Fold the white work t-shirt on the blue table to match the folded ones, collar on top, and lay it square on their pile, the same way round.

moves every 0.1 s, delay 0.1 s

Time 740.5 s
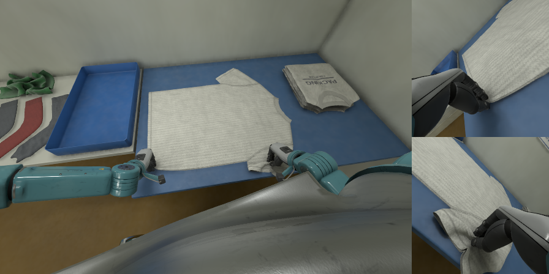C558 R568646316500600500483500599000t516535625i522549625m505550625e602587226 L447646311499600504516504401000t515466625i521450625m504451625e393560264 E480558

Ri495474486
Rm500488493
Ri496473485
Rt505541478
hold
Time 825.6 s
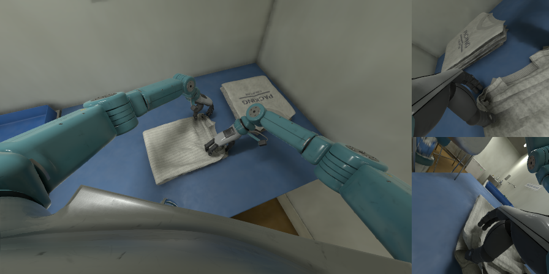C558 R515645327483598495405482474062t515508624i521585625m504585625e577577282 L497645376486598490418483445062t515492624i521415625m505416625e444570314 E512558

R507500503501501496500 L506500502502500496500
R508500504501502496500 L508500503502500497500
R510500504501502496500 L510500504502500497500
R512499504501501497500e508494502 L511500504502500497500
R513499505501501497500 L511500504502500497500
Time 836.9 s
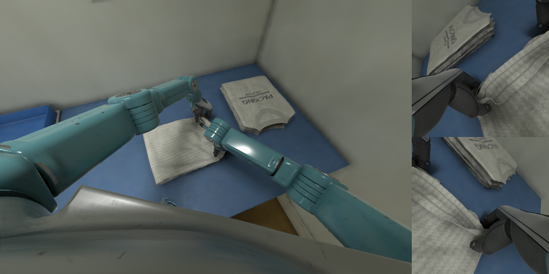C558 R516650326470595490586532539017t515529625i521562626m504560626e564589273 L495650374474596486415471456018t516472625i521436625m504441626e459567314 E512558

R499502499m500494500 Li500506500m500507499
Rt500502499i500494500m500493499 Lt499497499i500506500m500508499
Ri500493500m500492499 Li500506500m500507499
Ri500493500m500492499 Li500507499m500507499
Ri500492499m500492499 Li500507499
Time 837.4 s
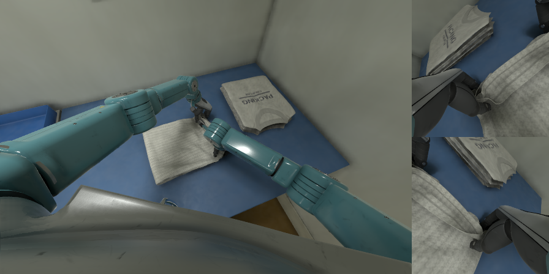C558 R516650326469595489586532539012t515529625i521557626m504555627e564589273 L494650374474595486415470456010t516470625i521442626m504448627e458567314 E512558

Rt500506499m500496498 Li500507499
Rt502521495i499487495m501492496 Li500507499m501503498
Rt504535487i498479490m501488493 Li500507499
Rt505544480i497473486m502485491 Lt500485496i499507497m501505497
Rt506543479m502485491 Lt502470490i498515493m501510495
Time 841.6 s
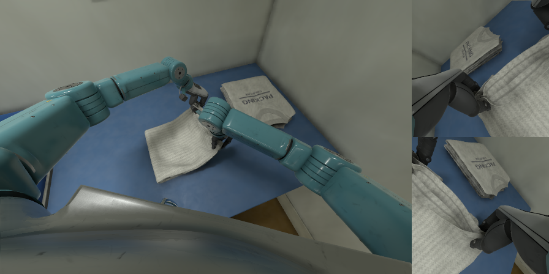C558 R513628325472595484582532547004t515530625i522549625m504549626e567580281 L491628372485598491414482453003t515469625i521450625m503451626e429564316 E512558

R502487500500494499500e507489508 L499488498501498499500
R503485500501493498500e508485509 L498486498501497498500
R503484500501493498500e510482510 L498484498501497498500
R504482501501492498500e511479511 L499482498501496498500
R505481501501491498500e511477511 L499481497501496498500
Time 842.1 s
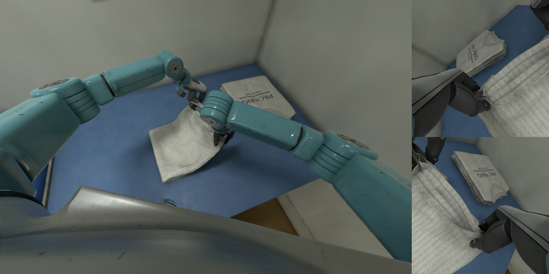C558 R515621324477596483578529556004t516531625i522549625m504549626e571573286 L491621371488599493415486449003t515469625i521450625m503451626e423561316 E512558

R506478501502491498500e512475511 L498479497502495497500
R506478501502491498500e511474510 L497478497502495497500
R506478502502491497500e510473509 L497478497502494497500
R507477503502492497500e510471508 L498477497502494497500
R508478503503493497500e510471507 L498478496502494497500
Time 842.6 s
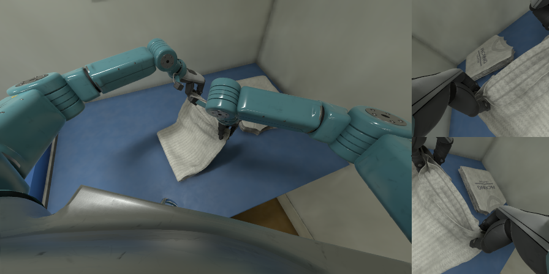C558 R518609325485597484568522570003t516531625i522550625m504549626e577559291 L490609369494600495421493440003t515469625i521450625m503451627e416558315 E512558

R509478504503493497500e510470506 L498478497502493497500
R510477506503492497500e511470504 L499478498502492497500
R511476507503492497500e512475501 L500477498503491498500
R514477508504492497500e514481498 L500477497503490498500
R514477509504491497500e515483497 L501477497503490497500
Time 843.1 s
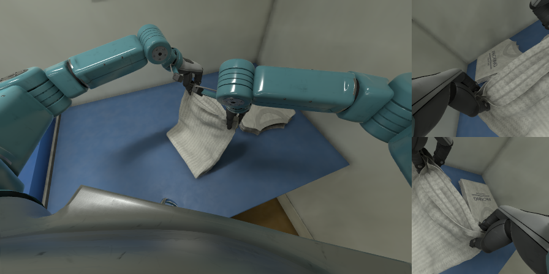C558 R524597329492599488558514580003t517531625i522550626m504549627e583544294 L490597368500600500430500429003t515469625i521450625m503450627e411555314 E512558

R515478510505491497500 L502478497503490497500
R515479511505491497500 L502479498503490498500
R514479511506491497500 L502480497504490498500
R514480511506491497500 L503481496504490497500
R514481512507491497500 L503481496504489497500
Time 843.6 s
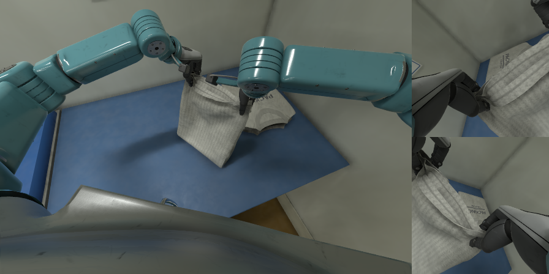C558 R532585335499600498544502590003t517532625i522550626m504549627e591536291 L491585367504600507445508417003t514469625i521450625m503450627e410552314 E512558

R515482512508492497500 L504482497505489498500
R515483513508492497500 L505482497505489498500
R515483513509492496500 L506483496505489498500
R516483514510493497500 L506483496506488498500e508495505
R515484514510493497500 L507484496506488498500
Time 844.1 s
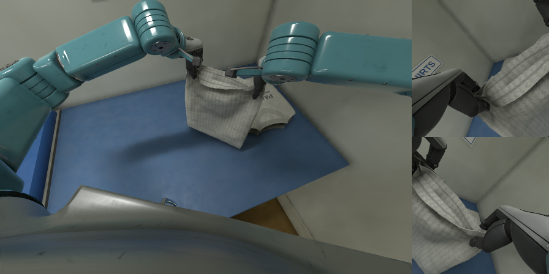C558 R540575342505599513529486595003t518532625i522551626m504549627e599531287 L494576365507598517464518409003t514469625i521450625m503450627e412551315 E512558

R515486514510494497500 L508485495506489498500
R514487513510494498500 L507488496506490499500
R512489512509495498500 L507490497506491499500
R511491511509495498500 L507491497506492499500
R510492510508496499500m501484490 L507492497506493499500
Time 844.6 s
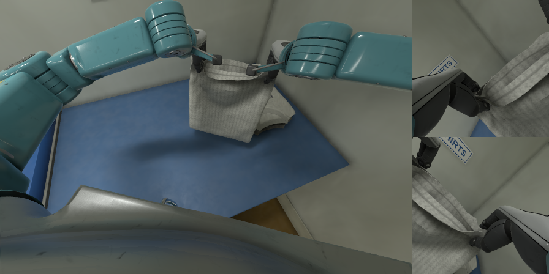C558 R547569349506595529519470593003t518533625i522551626m504549627e607530282 L497569364506596528481529406003t513468625i521450625m503450627e419550318 E512558

R509493509507496499500 L507493497506494500500
R508493508507496499500 L506494498505494500500
R508494507506496499500 L506494498505495500500
R507495507506497500500 L506494498505496500500
R507496506506498500500 L506495498505496500500
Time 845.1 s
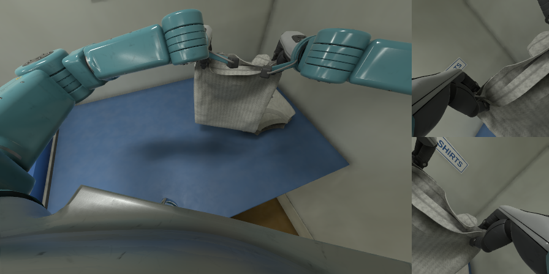C558 R552565355506590543511457589003t518533625i522551626m504549627e612530277 L501565363503592539493539408003t513468625i521450625m503450627e426549320 E512558

R506497505505498499500 L505496498505497499500
R504497505504498499500 L504497499504498500500
R504498504503498500500 L503498499503498500500
R503499503503499500500 L503499499503499500500
R503499502503499500500 L502499499503499500500
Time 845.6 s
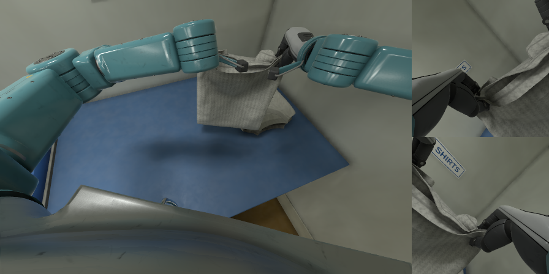C558 R555563358504586550507450586002t519533625i522551626m504549627e614532275 L503563362502589546497546411003t513468625i521450625m503449627e430549321 E512558

R502499502 L501500500
R502499501501500500500 L501500500501500500500
R501500501501500500500 L501500500501500500500
hold
R501500500
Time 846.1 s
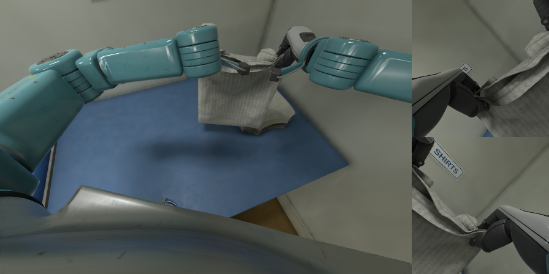C558 R556563359504585553507447585002t519533625i522551626m504549627e615533274 L504563362501587549498549413003t513468625i521450625m503449627e431550321 E512558

hold
hold
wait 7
Re500510500
R499499500e499526500
Re497536499
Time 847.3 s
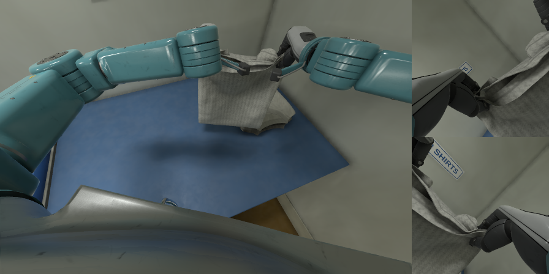C558 R556563359504585553506447585002t519533625i522551626m504549627e615534274 L504563362501587549498549413003t513468625i521450625m503449627e431550321 E512558

Re494538499
Re492539498
Re489539498 L500500500
Re485539498
Re482539498
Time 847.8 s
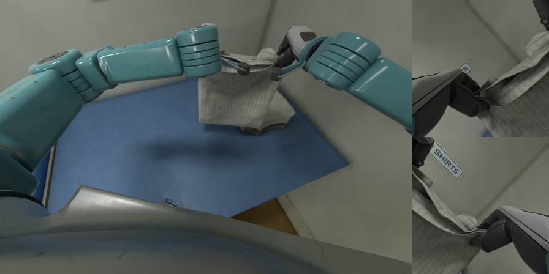C558 R556563359504585552506448585002t519533625i522551626m504549627e612554273 L504563362501587549498549413003t513468625i521450625m503449627e431550321 E512558

Re478538498
Re474537498
Re470536497
Re466534497
R501500500e463532497
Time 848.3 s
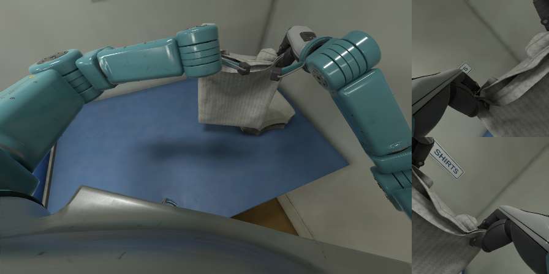C558 R556563359504585552506448585002t519533625i522551626m504549627e599574272 L504563362501587549498549413003t513468625i521450625m503449627e431550321 E512558

Re459529498
Re456525498
Re455520497
Re469512498
hold
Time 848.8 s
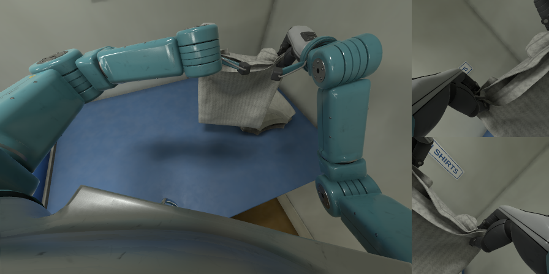C558 R556563359503585552506448585002t519533625i522551626m504549627e577589271 L504563362501587549498549413003t513468625i521450625m503449627e431550321 E512558

hold
hold
hold
hold
hold
hold
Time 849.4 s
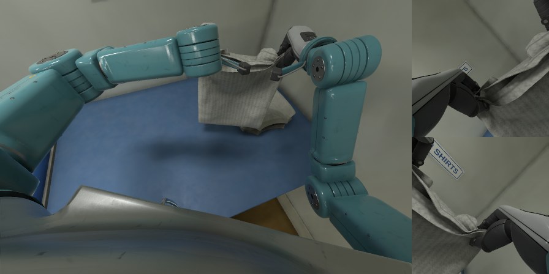C558 R556563359504585553506447585002t519533625i522551626m504549627e574589271 L504563362501587549498549413003t513468625i521450625m503449627e431550321 E512558

hold
R501499501 L500499501501499500500
R501497503e507496502 L501497502
R502496506501500500500e511493504 L502496504501499500500
R502495508e511492505 L503495505501498500500
R503493510501499500500e510490507 L503494506501498500500
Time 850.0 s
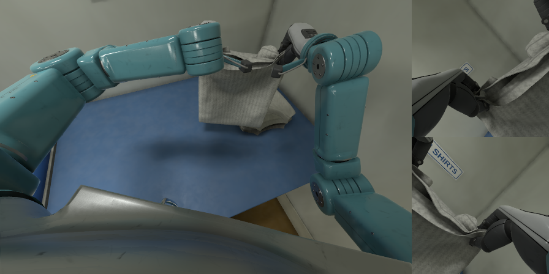C558 R557562361504585553506447584002t519533625i522551626m504549627e576588272 L504562364501587550499550413003t513468625i521450625m503449627e432549322 E512558

R503492511e510489507 L503492507501498500500
R503493510501499500500e510490507 L503493506502498500500
R503494509e509491506 L502494505
R502495507e509492504 L502495505501499500500
R501497504e508493502 L501496504501499500500
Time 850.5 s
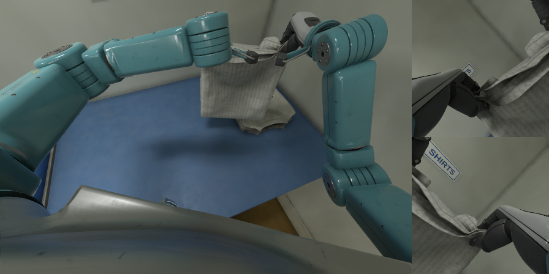C558 R558558366503584554505446584002t519533625i522551626m504549627e581583275 L506558367499586552502552414003t513468625i521450625m503449627e435547322 E512558

R501498502
hold
R500500500
hold
hold
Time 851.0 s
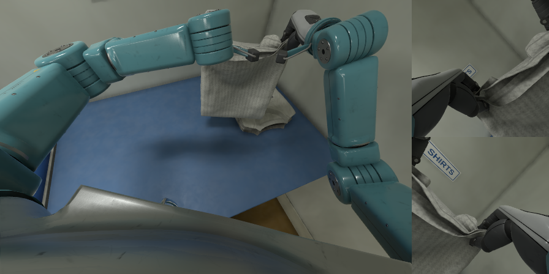C558 R558558367503584554505446584002t519533625i522551626m504549627e583581276 L506558368499585552502552415003t513468625i521450625m503449627e436547322 E512558

hold
hold
hold
B501497502
B505489508
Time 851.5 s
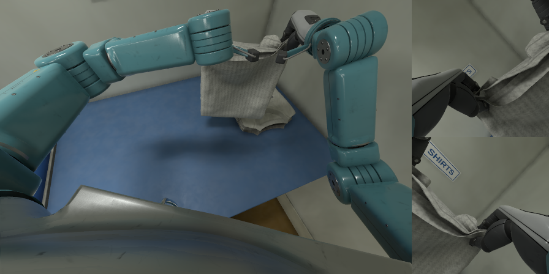C558 R558558367503584554505446584002t519533625i522551626m504549627e583581276 L506558368499585552502552415003t513468625i521450625m503449627e436547323 E512558

B512477516
B518465524
Lt507459480 B522456530
B525450534
B527447537
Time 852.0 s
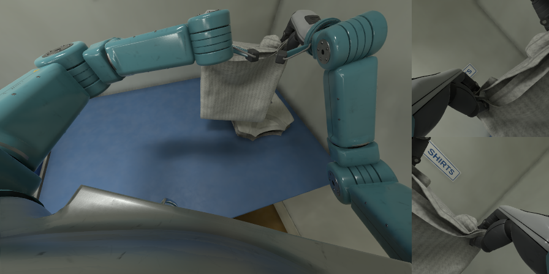C558 R558558367503584554505446584002t519533625i522551626m504549627e581581274 L506558368499585552502552415003t513468625i521450625m503449627e434547323 E512558

B528447538
B527449536
B524454532
B520461527
B515471521
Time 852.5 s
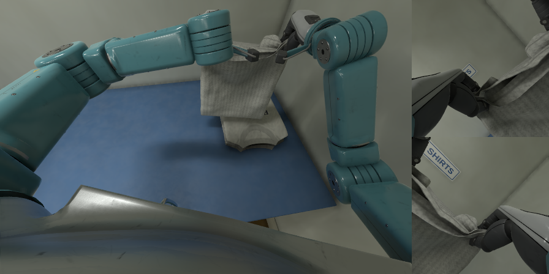C558 R558558367503584554505446584002t519533625i522551626m504549627e581581274 L506558368499585552502552415003t512468625i521450625m503449627e434547322 E512558

B509482513
hold
hold
hold
hold
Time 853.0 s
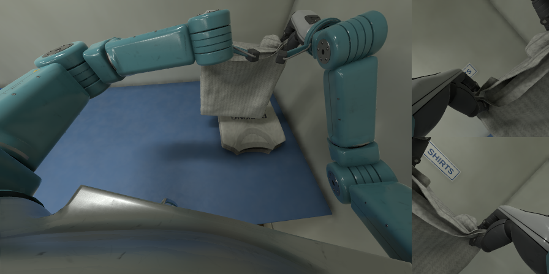C558 R558557367503584554505446584002t519533625i522551626m504549627e584581276 L506558368499585552502552415003t512468625i521450625m503449627e436547323 E512558

hold
R501500500
hold
hold
hold
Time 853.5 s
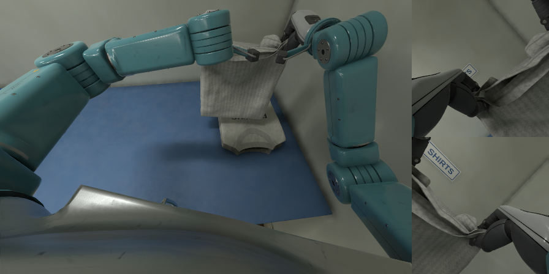C558 R558558367503584554505446584002t519533625i522551626m504549627e583581276 L506558368499585552502552415003t512468625i521450625m503449627e436547323 E512558

hold
hold
hold
hold
hold
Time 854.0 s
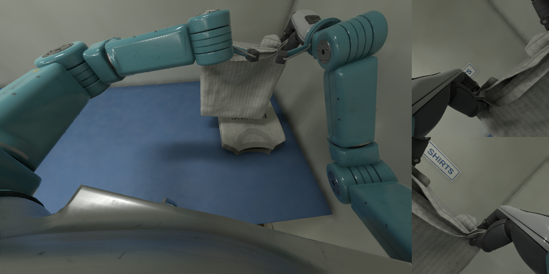C558 R558558367503584554505446584002t519533625i522551626m504549627e583581276 L506558368499585552502552415003t512468625i521450625m503449627e436547322 E512558

hold
R501500503 L501500502
R503500506e507495501 L503500505
R506500509501500500500 L506500508501499500500
R508500512 L507500511
R509501516501501500500 L509500514502499500500
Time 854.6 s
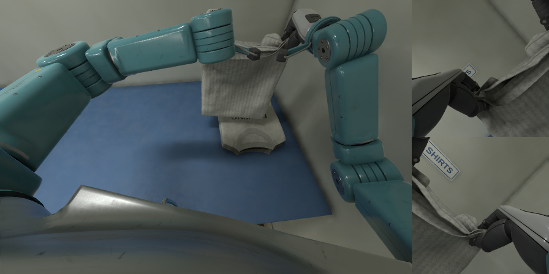C558 R560558369503584555505445584002t519533625i522551626m504549627e585579276 L507558370498585553503553415003t512468625i521450625m503449627e437547323 E512558

R509500519502501500500 L510500516502499500500
R510500521e506491505 L511501517502499500500
R511501521502500500500e507489505 L511501518502498500500
R512501522502501499500 L511501519503498500500
R511502522502501499500 L510501519503499500500
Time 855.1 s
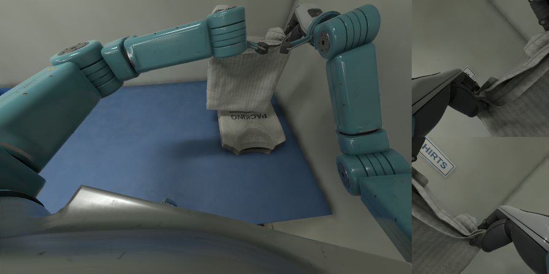C558 R565558379504582556506443582002t519533625i522552626m504549627e587575279 L513558378497584555504555417003t512468624i521450625m503449627e444546323 E512558

R509502522503500500500 L509502519502499500500
R509502521503500500500 L510501519502499500500
R509501521 L510501519503499500500
R508501522502500500500e501487508 L508502518503499500500
R508502522503500500500e505485507 L508503518e513496499
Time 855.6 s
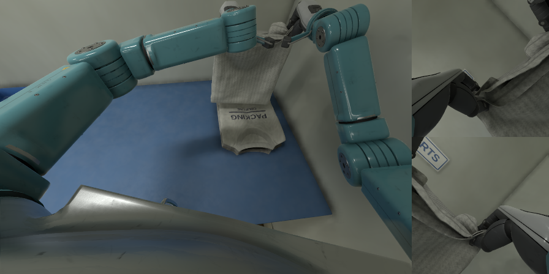C558 R570559392505580559506441580002t519533625i522552626m504549627e585571283 L518559389495581558506558419003t512468624i521450625m503449627e451546322 E512558

R509503521e502486507 L508503519502499500500e514495499
R508503521502500500500e496487508 L508503519503499500500
R507504522503500500500 L508504519503499500500
R507504522 L507504519503499500500
R507505522503500499500 L507504518
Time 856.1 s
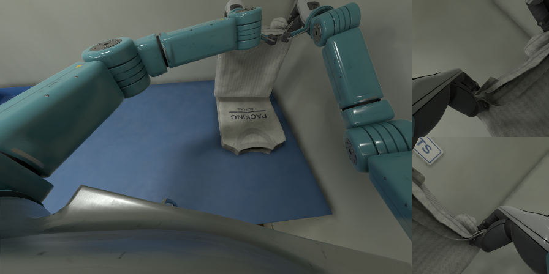C558 R574560402505578562506438578002t519533625i522552626m504549627e584562287 L522561398494579561507561421003t512468624i521450625m503449627e460544321 E512558

R506504521 L506505518502500500500
R505505520502500500500 L506505517502500500500e520495495
R504504517502500500500 L505504515502499500500e519493493
R503504514502500500500 L504503512502499500500e518495493
R503503510 L503502509502500500500e513497495
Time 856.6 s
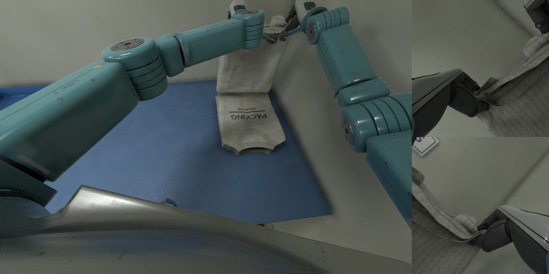C558 R578563415505576565506434575002t519533625i522552626m504549627e578552293 L526563409493577564508564424003t512468624i521450625m503449627e471542318 E512558

R502501507501501500500 L502501506
R502500504 L500501503
hold
hold
hold
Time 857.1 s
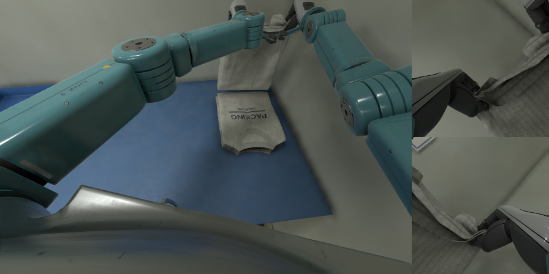C558 R579564418505574567507433574002t519533625i522552626m504549627e572543296 L527564412493576565508565425003t512468624i521450625m503449627e475541316 E512558

hold
hold
hold
hold
hold
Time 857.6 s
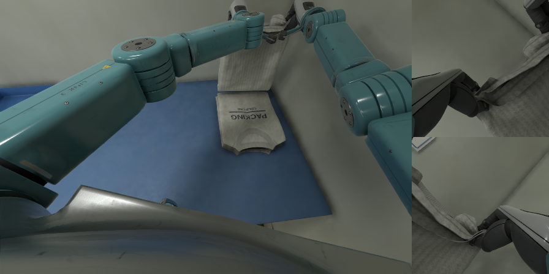C558 R579564418505575566507433574002t519533625i522552626m504549627e572543296 L527564412493576565508565425003t512468624i521450625m503449627e475541316 E512558

hold
hold
hold
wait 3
R500501500 L500501500
R500503499 L500502500
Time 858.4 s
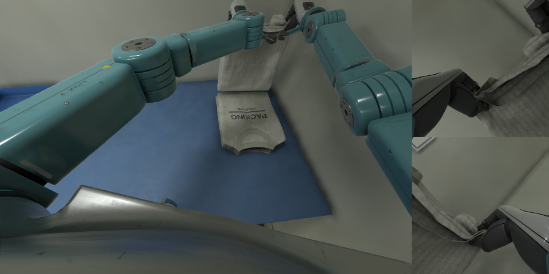C558 R579564418506575566507433574002t519533625i522552626m504549627e572543296 L527564412493576565508565425003t512468624i521450625m503449627e475541316 E512558

R500505499 L500505500
R500507499 L500506499
R500508499499500500500 L500508498499500500500
R500509498 L499510497
R500510497 L500511496
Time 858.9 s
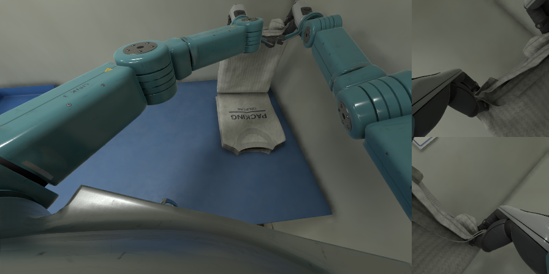C558 R579568418505575566507434575002t519533625i522552626m504549627e572545296 L527568412493576564508565424003t512468624i521450625m503449627e475543316 E512558

R500512495 L500511496
R500512493 L500511493
R500512490 L500511490
R501512485 L500512486
R500513481500501500500 L500513482499499500500
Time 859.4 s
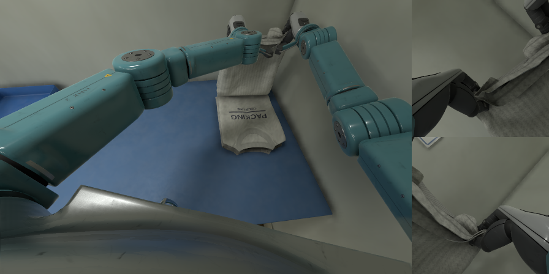C558 R579574414505575566507434575002t519533625i522552626m504549627e576556293 L527574408493576564508565424003t512468624i521450625m503449627e472547317 E512558

R501513479 L500513480
R501514479500501500500 L500514479
R501515478 L501515478
R501517477500501500500 L501517477501500500500e491509500
R502518475 L501518476
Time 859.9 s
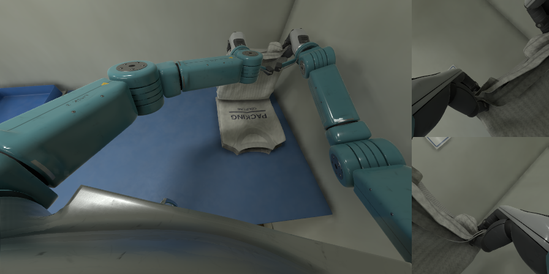C558 R579581402507575565508434575002t519533625i522552626m504549627e582573283 L527581396493577564509564424003t512468624i521450625m503449627e466553317 E512558

R502518474501501499500 L501519475501500500500
R501517476 L501517476502500500500
R501515479e507517480 L501515479
R501512484e506512484 L501511484
R501509488501500500500e502509488 L500508488501499501500
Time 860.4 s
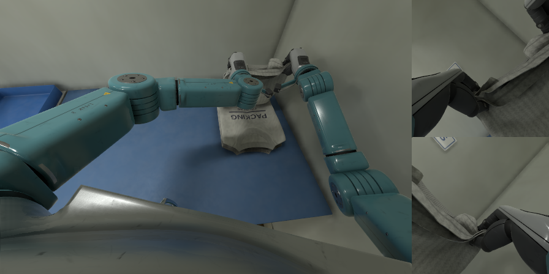C558 R580590389508575566508433574002t519533625i522552626m504549627e585585271 L528590384493575566508566426003t512468624i521450625m503449627e463559316 E512558

R500504494e500504494 L500504494
L500502498500500500500
hold
L500500500
hold
